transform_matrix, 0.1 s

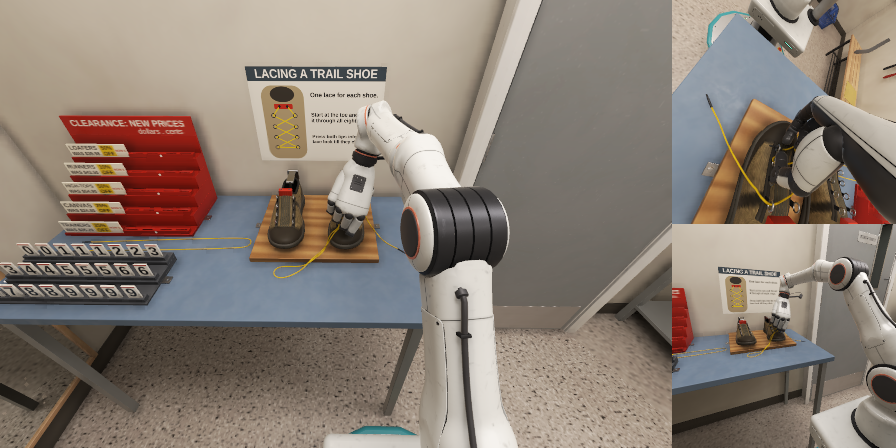R 662 123 84, 39 14 -91, -90 25 -35, 7, tips 26 45 154, 25 86 156, 9 62 105, -14 57 94, -30 55 85. Base. Camera 27 158 587, 78 1 -63, 2 -100 0
matrix: -0.179 -0.904 0.389 0.662 -0.957 0.252 0.144 0.123 -0.228 -0.346 -0.910 0.084; gripper: 0.007; thumb: 0.026 0.045 0.154; index: 0.025 0.086 0.156; middle: 0.009 0.062 0.105; ring: -0.014 0.057 0.094; little: -0.030 0.055 0.085
base: 0.000 0.000 0.000

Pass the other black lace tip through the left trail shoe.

matrix: -0.180 -0.905 0.386 0.660 -0.957 0.252 0.145 0.129 -0.229 -0.343 -0.911 0.095; gripper: 0.008; thumb: 0.026 0.045 0.155; index: 0.025 0.085 0.156
